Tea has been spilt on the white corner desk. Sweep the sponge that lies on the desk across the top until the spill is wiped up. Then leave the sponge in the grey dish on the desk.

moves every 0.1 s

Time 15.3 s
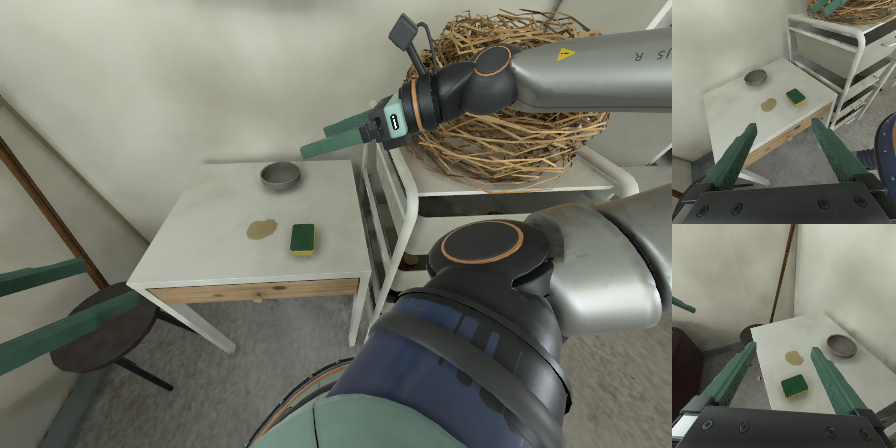C548 R491545338414543527534510593080e598507279 L433560283532556577590507457080e394582196

hold
R500498500 L500498500
R500494500e500494500 L500494500e500494500
R500488500e500487500 L500488500e500488500
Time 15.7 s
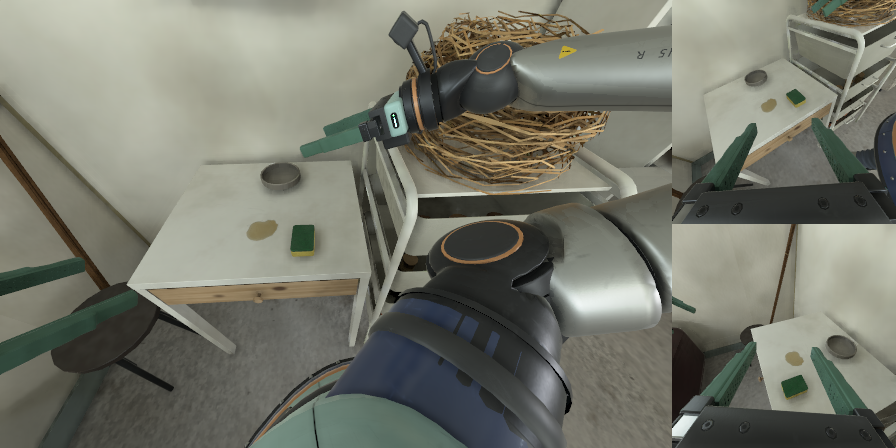C548 R491545338414543527534510593080e598508279 L433559283532556577590507457080e394582197

R500483500e500482500 L500482500e500482500
R500477500e500479499 L500477500e499478502
R500475500e500479498 L500475500e499476503
R500477500e500479499 L500477500e499478501
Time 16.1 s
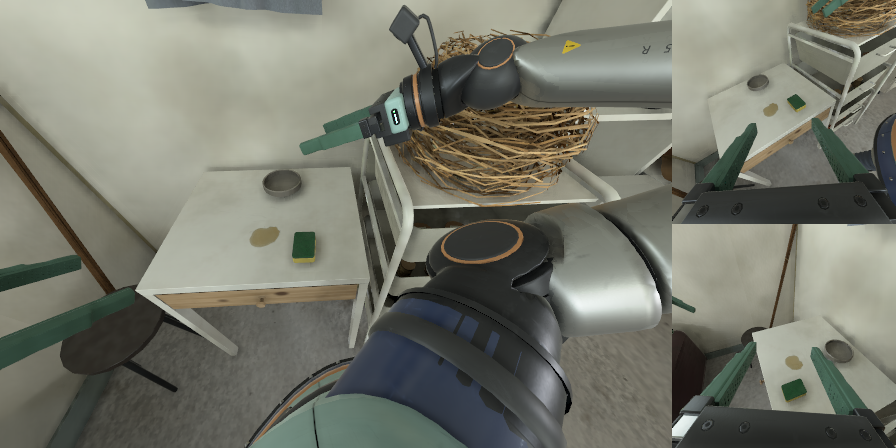C548 R491543338414543527534510594080e598508278 L433558283532556577590507457080e394582197

R500479500e500479500 L500479500e500479500
R500481500e500480501 L500481500e500480499
R500480500e500480500 L500480500e500480500
R500480500e500480500 L500480500e500480500
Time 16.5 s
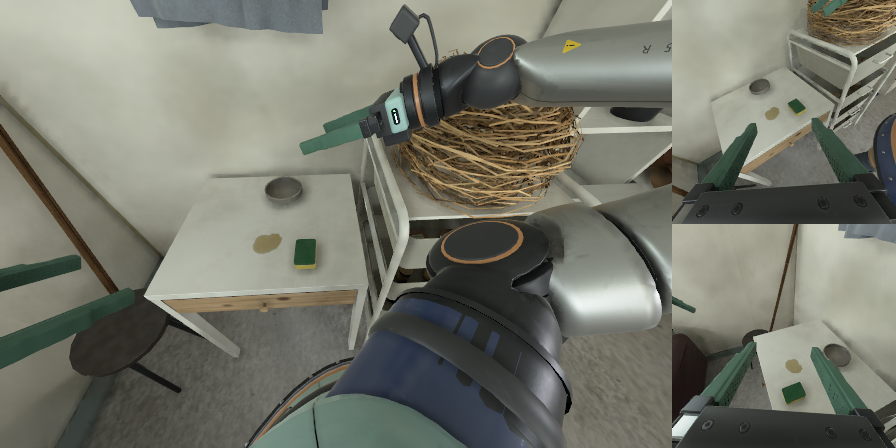C548 R491543338414543527534510594080e598508278 L433558283532556577590507457080e393581197

R500479500e500480500 L500479500e500479500
R500481500e500480501 L500481500e500480499
R500480500e500480500 L500480500e500480500
R500479500e500480500 L500480500e500480500
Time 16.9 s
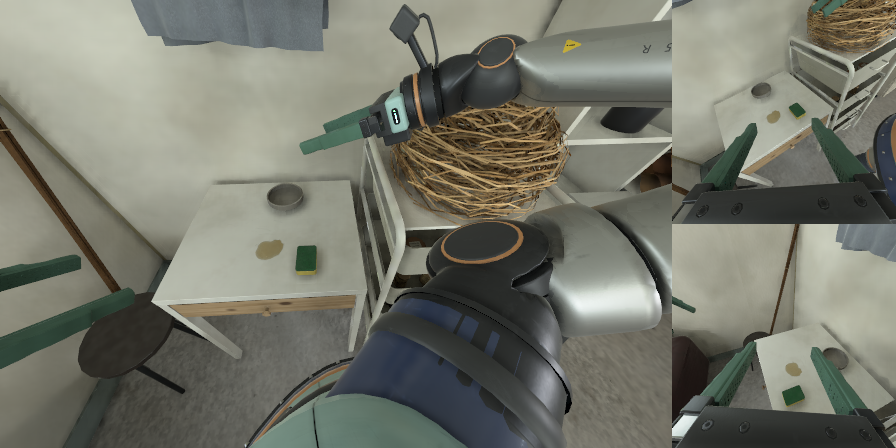C548 R491543338414543527534510594080e598508278 L433558283532556577590507457080e393581197

R500481500e500480501 L500481500e501481500
R500481500e500480501 L500481500e501481500
R500480500e500480500 L500479500e500480500
R500480500e500480500 L500480500e500479499
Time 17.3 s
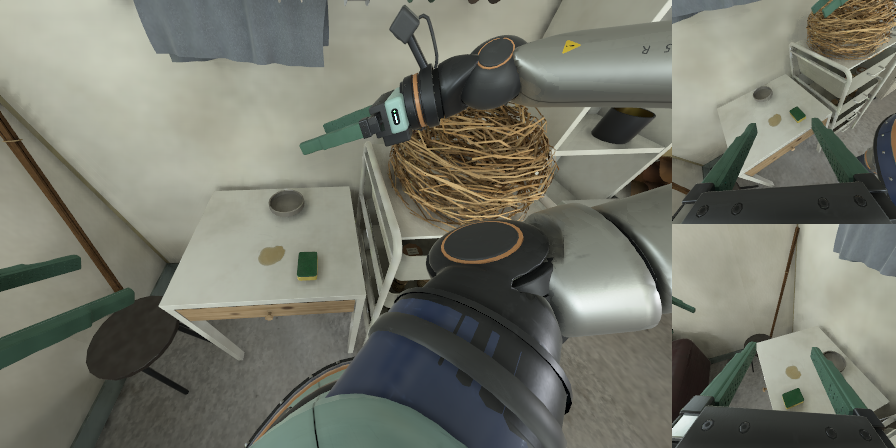C548 R491544338414543527534510594080e598508278 L433558283532556577590507457080e393581197

R500484500e501481502 L500484500e501483497
R500489500e501485503 L500490500e502488497
L500496500
hold
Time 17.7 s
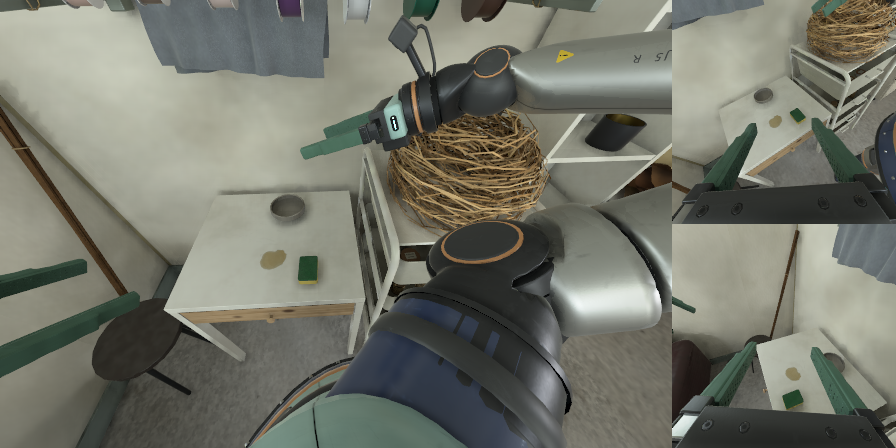C548 R491546338414543527534510594080e598507279 L433560283532556577590507457080e394582196

L500499500
hold
hold
hold
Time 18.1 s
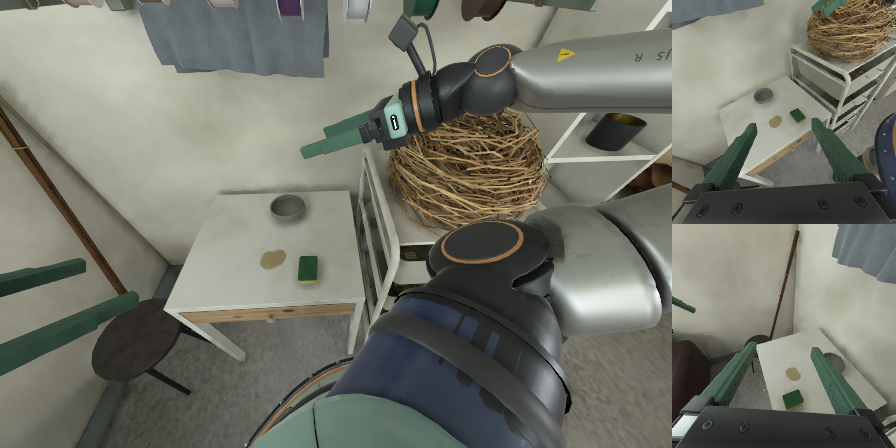C548 R491545338414543527534510594080e598507279 L433560283532556577590507457080e394582196

R500499499499499500500
R499498496498498501500
R497498491497495502500e508514508
R497498486495493502500e512523513
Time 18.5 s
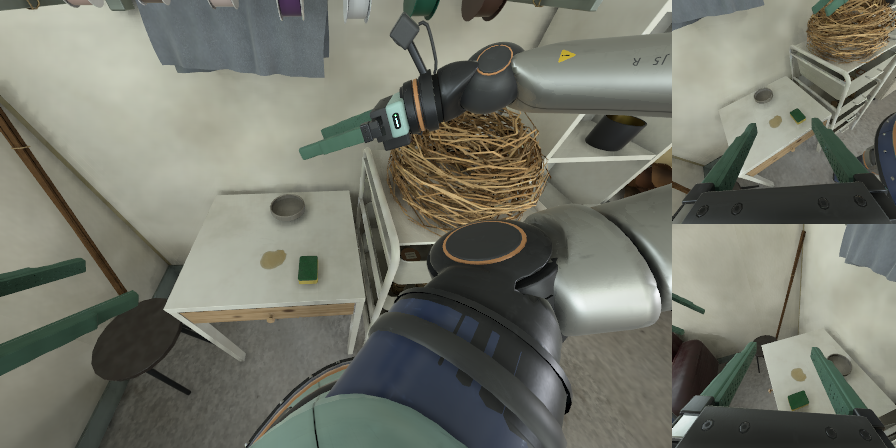C548 R490544335412543520529514595080e600510280 L433560283532556577590507457080e394581196

R498498483493491502500e513528517
R498499481492489501500e512532522
R499502480492488499500e510536527
R500505481493489496500e506539532
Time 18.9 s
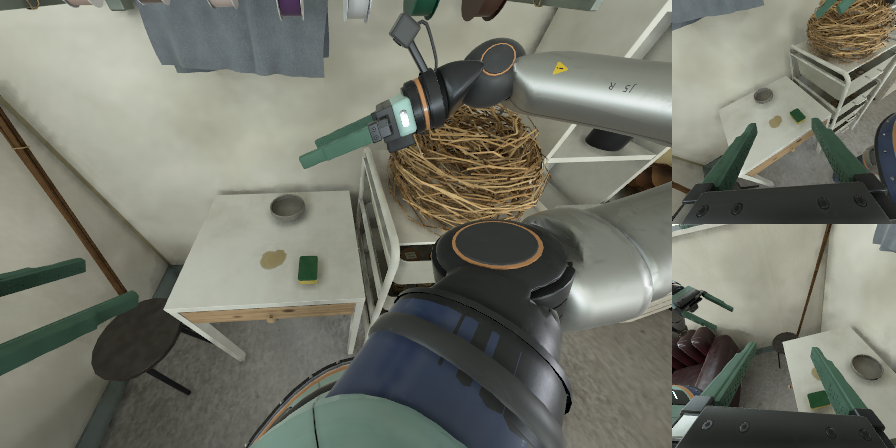C548 R490545327410544501513525596080e605524289 L433560283532556577590507457080e394582196

R501507485494490493500e502540537
R502508491496492490500e495535540
R502509498499495488500e489532542
R502509505501499487500e482529544
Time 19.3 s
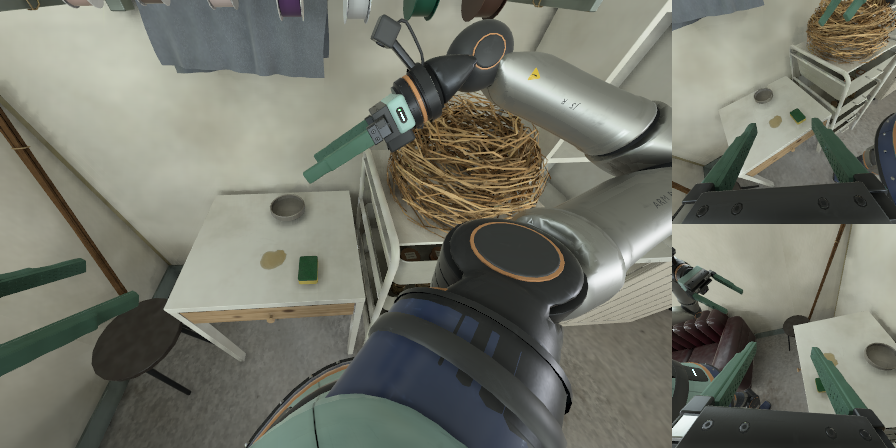C548 R490549324418557490508527596080e603540306 L433560283532556577590507457080e394582196

R501506512503504486500e478521543
R500501518505508487500e475512540
R498496521506511489500e474505536
R498492522507512491500e475499530
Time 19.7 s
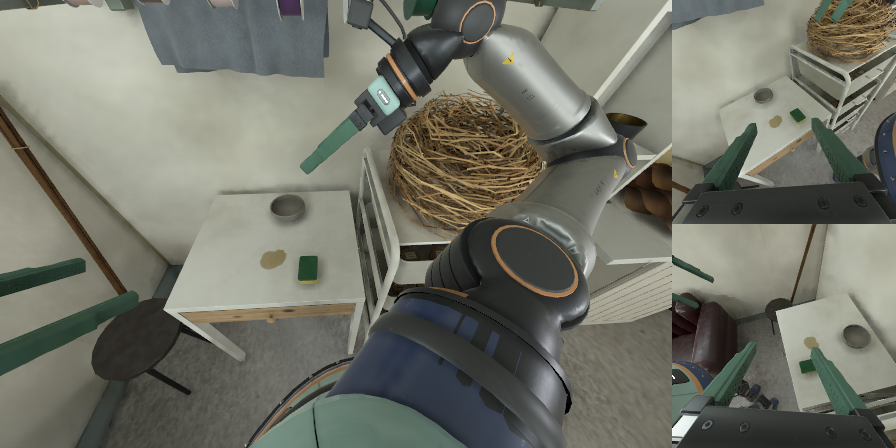C548 R490548332430571505524517595080e593546323 L433560283532556577590507457080e394582196

R499489521507513494500e478496524
R499487518507512496500
R499487515506510497500
R500491510504507499500
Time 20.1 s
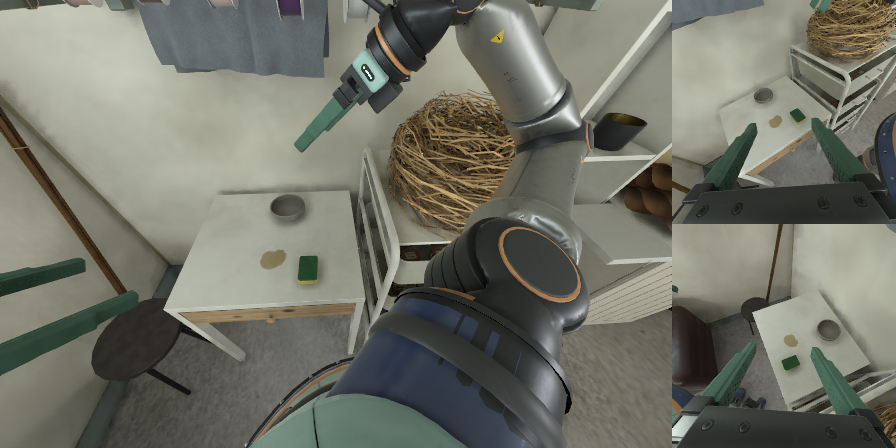C548 R490543339436573522540507591080e584544332 L433560283532556577590507457080e394581196

R500495505502504500500
R500498501501502500500
R500499500
hold
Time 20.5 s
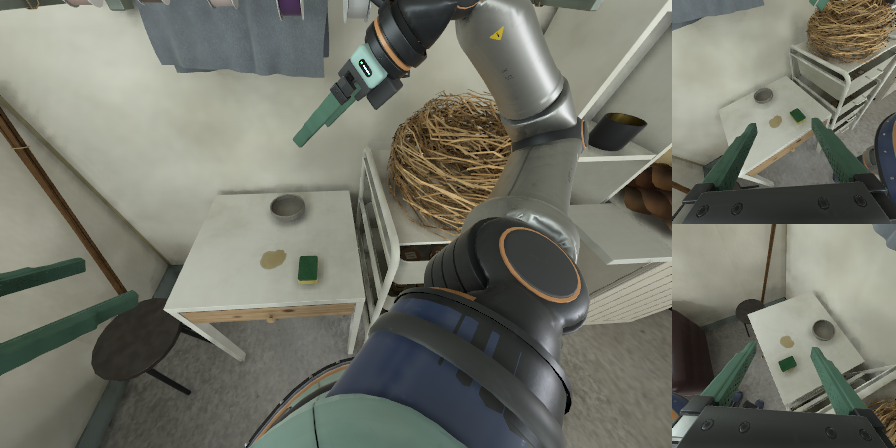C548 R490542340437573525543506590080e583543333 L433560283532556577590507457080e394581196

hold
hold
R498502500499501500500
R495506501497502499500
